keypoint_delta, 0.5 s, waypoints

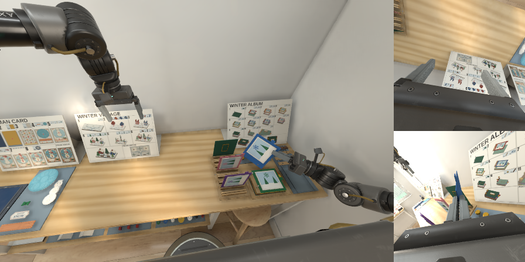R 379 529 367, -78 5 62, 60 32 73, 4. L -282 334 400, 0 100 0, -99 0 -13, 110. Base. Camera 713, 0 72 70, 100 0 0

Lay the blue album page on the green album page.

R516542448552469553544483535 L499500499 B500500500
